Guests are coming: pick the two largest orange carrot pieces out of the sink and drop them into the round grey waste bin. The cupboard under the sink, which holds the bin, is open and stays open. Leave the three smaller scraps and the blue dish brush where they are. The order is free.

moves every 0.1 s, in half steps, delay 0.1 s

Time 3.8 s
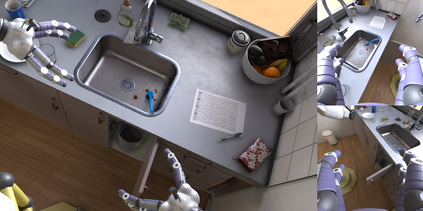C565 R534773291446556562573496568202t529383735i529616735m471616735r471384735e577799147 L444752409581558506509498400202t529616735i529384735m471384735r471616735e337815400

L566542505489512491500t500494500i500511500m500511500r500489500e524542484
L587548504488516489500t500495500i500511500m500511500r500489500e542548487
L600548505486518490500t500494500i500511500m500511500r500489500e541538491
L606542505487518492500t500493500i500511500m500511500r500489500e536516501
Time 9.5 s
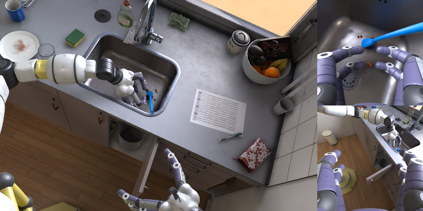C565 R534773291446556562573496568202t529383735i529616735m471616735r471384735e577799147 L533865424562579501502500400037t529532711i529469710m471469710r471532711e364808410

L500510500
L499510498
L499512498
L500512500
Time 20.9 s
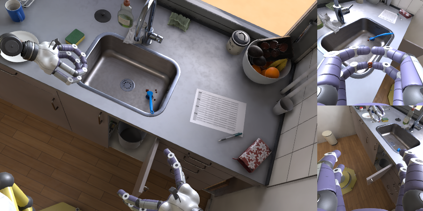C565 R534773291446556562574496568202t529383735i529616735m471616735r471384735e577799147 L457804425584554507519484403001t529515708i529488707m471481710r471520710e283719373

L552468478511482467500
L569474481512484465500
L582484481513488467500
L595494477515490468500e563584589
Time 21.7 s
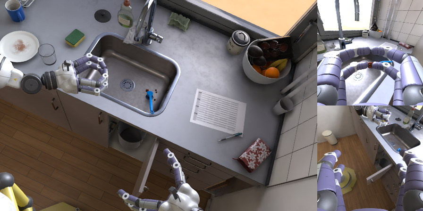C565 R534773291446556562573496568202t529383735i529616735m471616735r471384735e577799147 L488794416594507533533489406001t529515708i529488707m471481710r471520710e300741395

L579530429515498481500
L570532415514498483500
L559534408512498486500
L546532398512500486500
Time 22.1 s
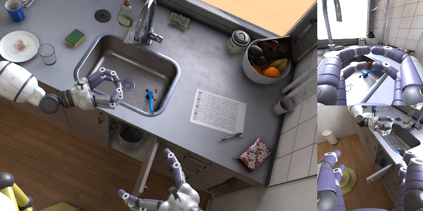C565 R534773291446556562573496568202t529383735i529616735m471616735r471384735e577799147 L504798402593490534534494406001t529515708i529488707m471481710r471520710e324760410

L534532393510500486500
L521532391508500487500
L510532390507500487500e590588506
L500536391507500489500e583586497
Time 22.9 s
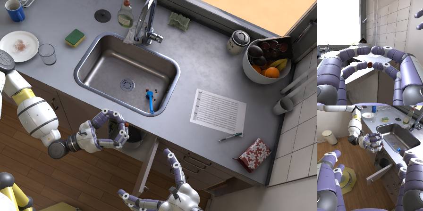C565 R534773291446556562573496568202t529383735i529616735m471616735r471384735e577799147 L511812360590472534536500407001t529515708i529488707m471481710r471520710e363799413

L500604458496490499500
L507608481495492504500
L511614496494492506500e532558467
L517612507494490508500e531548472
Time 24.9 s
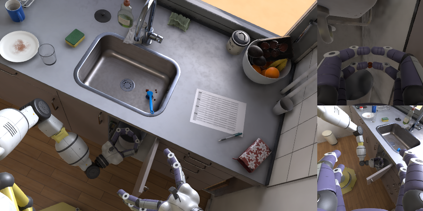C565 R534773291446556562573496568202t529383735i529616735m471616735r471384735e577799147 L531920382573494568568498427001t529515708i529488707m471481710r471520710e397849379

L524584564490488514500
L520576557492490513500
L515564550491492511500
L511550536492494509500
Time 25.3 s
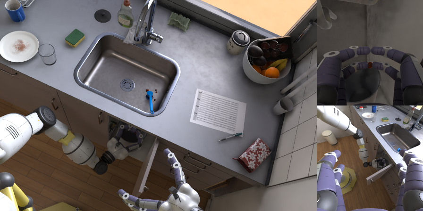C565 R534773291446556562573496568202t529383735i529616735m471616735r471384735e577799147 L536937395568500574574500432001t529515708i529488707m471481710r471520710e404854371

L506534527494496508500
L502516514494498506500
L500504506
hold
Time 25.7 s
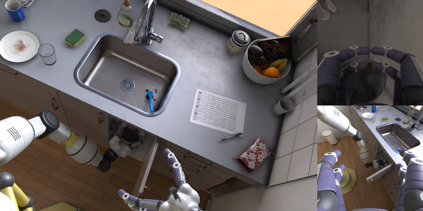C565 R534773291446556562573496568202t529383735i529616735m471616735r471384735e577799147 L537945400566504575575502434001t529515708i529488707m471481710r471520710e407856368

hold
hold
hold
hold
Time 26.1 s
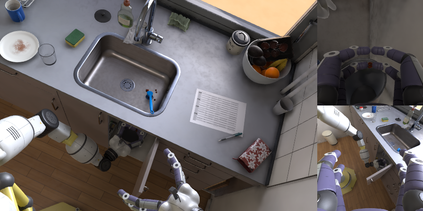C565 R534773291446556562573496568202t529383735i529616735m471616735r471384735e577799147 L537945401565506576576501435001t529515708i529488707m471481710r471520710e407855369

hold
hold
hold
hold
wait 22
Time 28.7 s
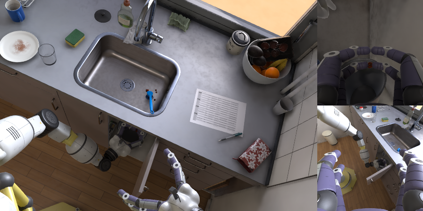C565 R534773291446556562573496568202t529383735i529616735m471616735r471384735e577799147 L537945401565506576576501435001t529515708i529488707m471481710r471520710e407855369

hold
hold
L500502500
Lt500502501i500498501m500504498r500495498
L500504500t500508502i500490502m500498499r500502499
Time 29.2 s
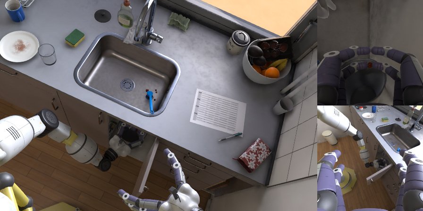C565 R534773291446556562573496568202t529383735i529616735m471616735r471384735e577799147 L537945401565506576576501435001t529515708i529488707m471481710r471520710e407855369

L500504500t500513502i500484503m500491500r500508500
L500504500t500512502i500485503m500490501r500510501
Lm500492501r500508501
hold
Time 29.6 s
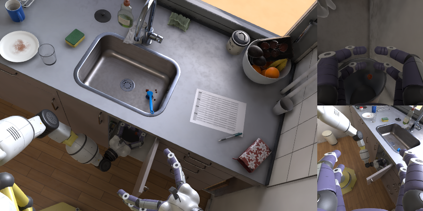C565 R534773291446556562573496568202t529383735i529616735m471616735r471384735e577799147 L537946401565506576576501435027t529527710i529475710m471474710r471526710e407856368

Li500498500
hold
hold
hold
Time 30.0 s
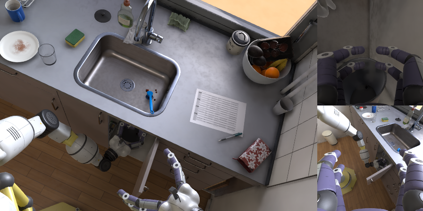C565 R534773291446556562573496568202t529383735i529616735m471616735r471384735e577799147 L537946401565506576576501435034t529530711i529470711m471470711r471530711e407856368

hold
L495494485496504501500
L492488467492508500500e480482529
L484478448486514502500
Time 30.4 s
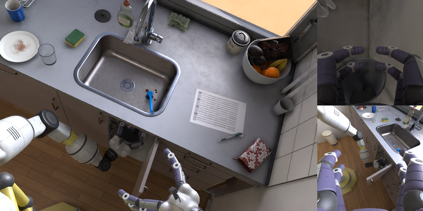C565 R534773291446556562573496568202t529383735i529616735m471616735r471384735e577799147 L537946401565507575575501434034t529530711i529470711m471470711r471530711e406855369

L479470433482518502500
L471460421480522502500
L467454414477526501500
L464450413475528501500
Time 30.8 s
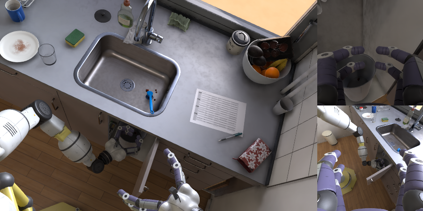C565 R534773291446556562574496568202t529383735i529616735m471616735r471384735e577799147 L533940385574518565567493426034t529530711i529470711m471470711r471530711e396848380

L463448409475530501500
L465444408475530501500
L466444412475528501500e453440550
L471442413475528501500e460440548
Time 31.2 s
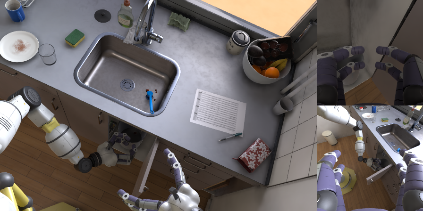C565 R534772291446556563574496568202t529383735i529616735m471616735r471384735e577799147 L526931368583530548554481418034t529530711i529470711m471470711r471530711e383837392

L473440412476528503500
L479440412474530504500
L483436411474530504500
L485436412474530504500
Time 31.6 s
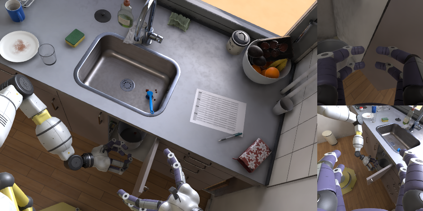C565 R534773291446556562573496568202t529383735i529616735m471616735r471384735e577799147 L520918346589540523537465414034t529530711i529470711m471470711r471530711e375825401

L489432411474530504500
L494434414474530504500
L497432415474532504500
L499430415474534504500
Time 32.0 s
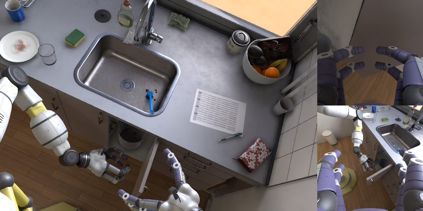C565 R534773291446556562573496568202t529383735i529616735m471616735r471384735e577799147 L517905326589545498522451416034t529530711i529470711m471470711r471530711e372815407

L500430420474532504500
L503430424474532504500
L505426429472534504500
L508422439471532503500
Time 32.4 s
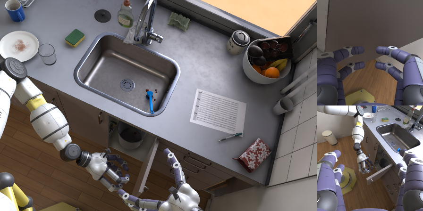C565 R534773291446556562573496568202t529383735i529616735m471616735r471384735e577799147 L517890308585545471507437423034t529530711i529470711m471470711r471530711e372806411

L509418449471532503500
L510410464472532504500
L509402482472530504500
L508396506474526504500
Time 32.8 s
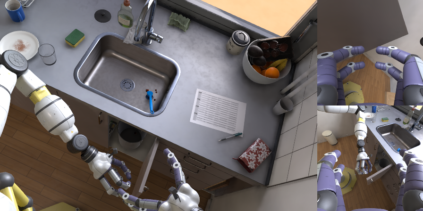C565 R534773291446556562573496568202t529383735i529616735m471616735r471384735e577799147 L518873296575538445493423437034t529530711i529470711m471470711r471530711e376795415

L504396526478522505500
L502398546483516505500
L496402556485512505500
L492406568489506505500
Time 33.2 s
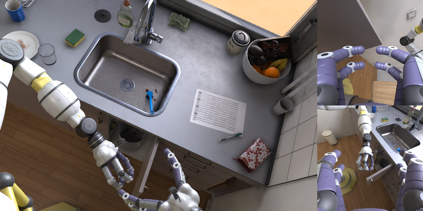C565 R534773291446556562573496568202t529383735i529616735m471616735r471384735e577799147 L518851299564531430488414451034t529530711i529470711m471470711r471530711e374780419

L485414574491502505500
L484416576493500504500
L481420581493498504500e432452496
L479426582495496506500e433452494
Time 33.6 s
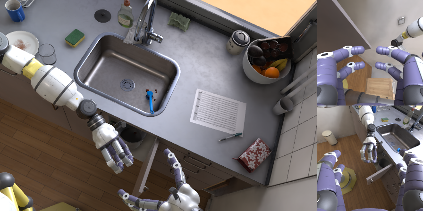C565 R534773291446556563574496568202t529383735i529616735m471616735r471384735e577799147 L515832314562529427491410457034t529530711i529470711m471470711r471530711e362767420

L478430584498492507500
L479436588499490509500
L483438593499488511500
L487448598502486512500
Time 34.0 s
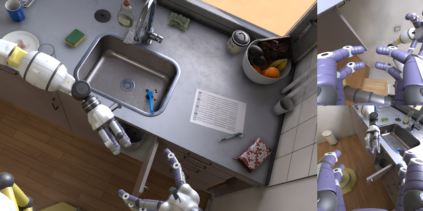C565 R534773291446556563574496568202t529383735i529616735m471616735r471384735e577799147 L511817332565531430499409458034t529530711i529470711m471470711r471530711e346759418

L492458601504484513500
L498466609507480517500
L504474608508478519500
L509482610510476518500
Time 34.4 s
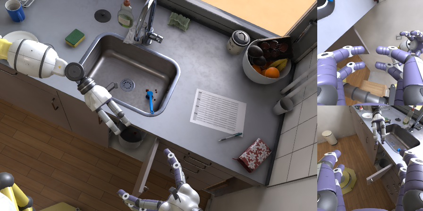C565 R534773291446556563574496568202t529383735i529616735m471616735r471384735e577799147 L508809351568538437511410457034t529530711i529470711m471470711r471530711e335757414

L514490611510474518500
L517498610510472520500
L523502608511470522500
L526512605512468524500
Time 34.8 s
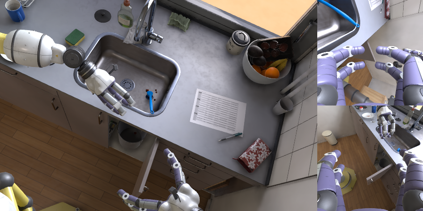C565 R534773291446556562574496568202t529383735i529616735m471616735r471384735e577799147 L510807374572551452530416456034t529530711i529470711m471470711r471530711e333755414

L530520602513468523500e539482511
L532528595514470525500e550478514
L534532588514470525500e559472515
L536540581515468527500e568476517
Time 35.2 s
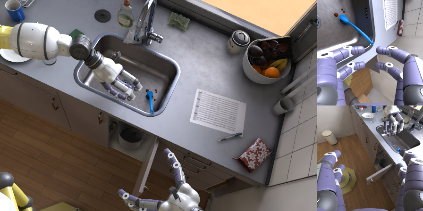C565 R534772291446556562573496568202t529383735i529616735m471616735r471384735e577799147 L516811399569567473555427460034t529530711i529470711m471470711r471530711e341752416

L538542576515468527500e576474516
L538548568515470527500e582472514
L539550565516472524500
L540552561517470526500
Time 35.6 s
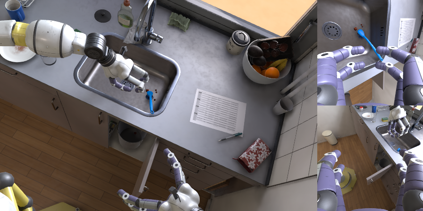C565 R534772291446556562573496568202t529383735i529616735m471616735r471384735e577799147 L523821416558581491575442468034t529530711i529470711m471470711r471530711e356747420

L539552557517470526500
L539554551517470526500
L538558547517470526500
L536558541517470526500e624478489
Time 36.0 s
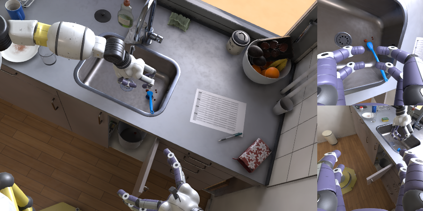C565 R534773291446556562573496568202t529383735i529616735m471616735r471384735e577799147 L530833429542590508590460481034t529530711i529470711m471470711r471530711e378743421

L534558535516470524500e624480482
L531556532518470524500
L528558529518472524500
L524560524516472524500
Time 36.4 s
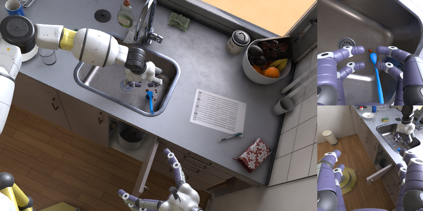C565 R534773291446556562573496568202t529383735i529616735m471616735r471384735e577799147 L535844437524595521597476496034t529530711i529470711m471470711r471530711e403740418

L520556519515472522500
L517548514515476521500
L512540511514480517500
L509530508512486511500
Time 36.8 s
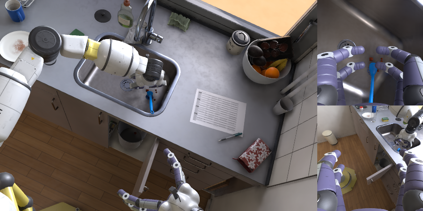C565 R534773291446556562573496568202t529383735i529616735m471616735r471384735e577799147 L539857443500594533599495516034t529530711i529470711m471470711r471530711e427743411

L506522505509490508500
L503512501506494505500
hold
hold
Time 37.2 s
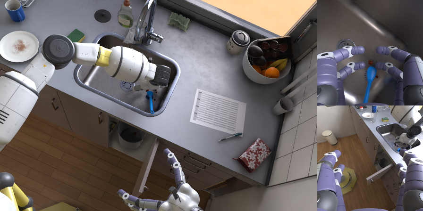C565 R534773291446556562573496568202t529383735i529616735m471616735r471384735e577799147 L540862444490592537597500525034t529530711i529470711m471470711r471530711e437746406

hold
L503508501
L503518501
L502526499
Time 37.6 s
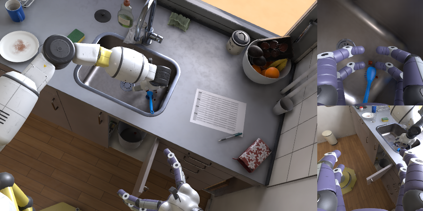C565 R534773291446556562573496568202t529383735i529616735m471616735r471384735e577799147 L540862444490592538597500525034t529530711i529470711m471470711r471530711e437746406

L502530499
L502528499
L502522499e503502497
L500514500
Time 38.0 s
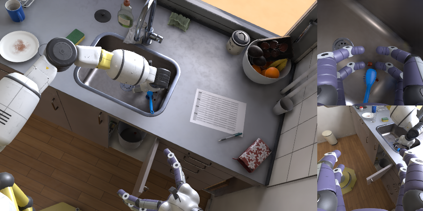C565 R534773291446556562573496568202t529383735i529616735m471616735r471384735e577799147 L540868444490592538597501525034t529530711i529470711m471470711r471530711e439749405

L500508500
hold
hold
hold
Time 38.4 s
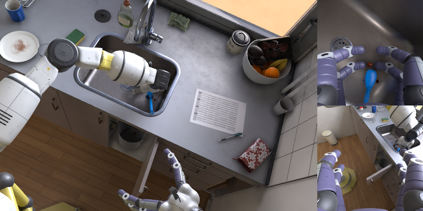C565 R534773291446556562573496568202t529383735i529616735m471616735r471384735e577799147 L541870444490592538597500525034t529530711i529470711m471470711r471530711e440749405

hold
Lt500487500i500512500m500512500r500488500
L500500500502500499500
Lt500489500i500512500m500512500r500488500
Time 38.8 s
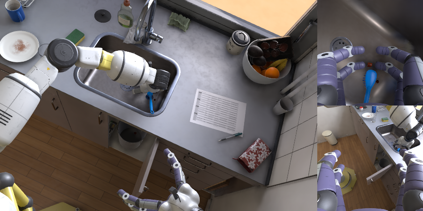C565 R534773291446556562573496568202t529383735i529616735m471616735r471384735e577799147 L541870444490592538597500525029t529527711i529472711m471472711r471528711e439749405

L499500498503500501500t500501499i500502499m500502499r500498499
L500500500503500501500t500502498i500502498m500503497r500497497
Lt500500498i500503497m500505496r500495496
L500500500503500501500m500505497
